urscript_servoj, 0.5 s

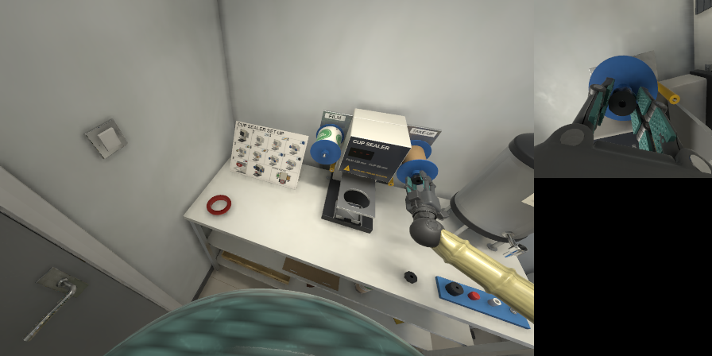R joints 165 109 -6 126 -32 55 -141, 684 -528 299, 95 -31 0, 17 51 -85, 39. Torso joints 771. Base. Camera 131 5 840, 70 5 -72, 7 -100 0
servoj([2.8884, 1.8977, -0.1131, 2.2060, -0.5541, 0.9567, -2.4547])
rq_move(166)
set_torso([0.771])
set_base([0.000, 0.000, 0.0000])

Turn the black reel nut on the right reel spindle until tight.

servoj([2.8661, 2.1035, 0.0359, 2.2077, -0.4757, 0.8423, -2.1188])
rq_move(177)
set_torso([0.769])
set_base([0.000, 0.000, -0.0001])
